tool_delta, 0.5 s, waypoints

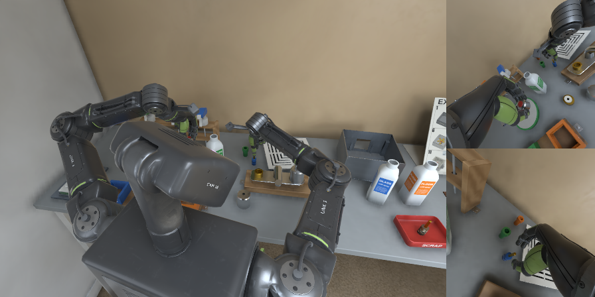R 101 631 793, 1 100 0, 18 0 98, 32, tips 15 23 124, 24 70 125, 7 71 126, -10 40 66, -21 39 60. L -141 463 658, 0 100 -1, -36 -1 -93, 18, tips 16 -27 125, 24 -60 125, 7 -60 125, -10 -43 56, -22 -41 51. Base. Camera 716, -3 61 79, 100 5 0

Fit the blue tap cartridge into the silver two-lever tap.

R500500548500500500490t500505500i500495500m500494500r500500500l500500500 L500500500500500500485t501482495i498509497m499507496r500500500l500500500 B500500500
